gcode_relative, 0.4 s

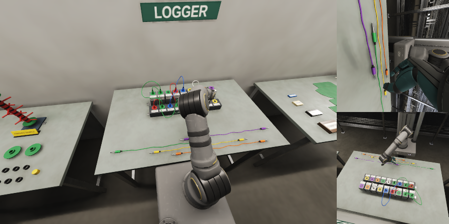R 364 -49 951, 1 66 -75, -99 -12 -11, 14, tips 13 21 105, 13 58 106, 6 37 62. Base. Camera 16 147 1545, 63 -10 -77, -16 -99 0

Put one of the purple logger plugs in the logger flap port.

G91 G1 X-21.7 Y5.8 Z-30.3 A1.7 B3.8 C-3.4 S13.3
